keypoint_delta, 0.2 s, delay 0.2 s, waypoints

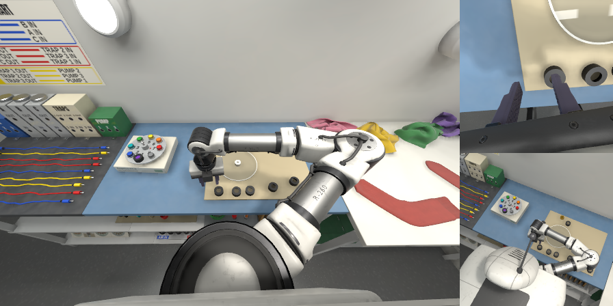R -78 529 299, 0 100 0, 99 0 15, 44. Base. Head -2 50. Camera 601, 0 76 64, 100 0 0

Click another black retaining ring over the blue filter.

R531522489501499495500500502 B500500500 E500500
